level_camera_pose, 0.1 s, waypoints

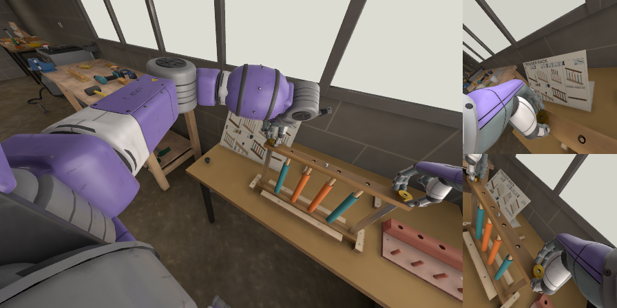R 457 357 217, 0 100 0, 17 0 98, 32, tips 15 23 124, 24 70 125, 6 70 125, -10 40 66. L 153 357 445, 0 100 0, 25 0 -97, 32, tips 15 -23 125, 24 -70 125, 6 -70 125, -10 -40 66. Base. Head 37 44. Camera 665, 0 70 72, 100 0 0
R614589304500600500517500598032t500500500i500500500m500500500r500500500 L538589361500600500525500403032t500500500i500500500m500500500r500500500 B500500500 E500500

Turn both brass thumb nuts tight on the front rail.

R614589304499600500519500598027t500504500i500496500m500496500r500500499 L538589361500600500524500403025t500494500i500505500m500505500 E498500
